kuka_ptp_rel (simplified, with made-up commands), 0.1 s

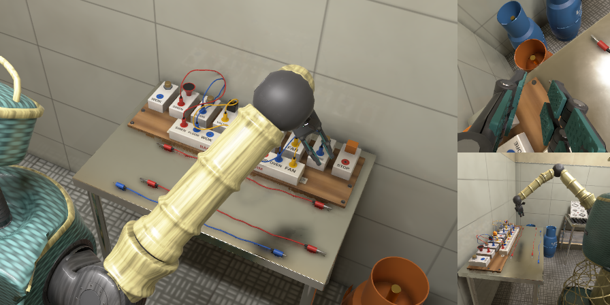R joints 136 22 16 94 -72 -72 3, 795 -426 1054, -3 -62 -79, -62 63 -47, 30. Torso joints 650. Base. Camera -319 -665 2198, 62 30 -72, 47 -88 4

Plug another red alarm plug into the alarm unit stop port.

PTP_REL {A1 -0.80, A2 -1.55, A3 -1.20, A4 1.32, A5 -3.10, A6 -0.50, A7 -3.33}
SET_torso({t1 -2.0})
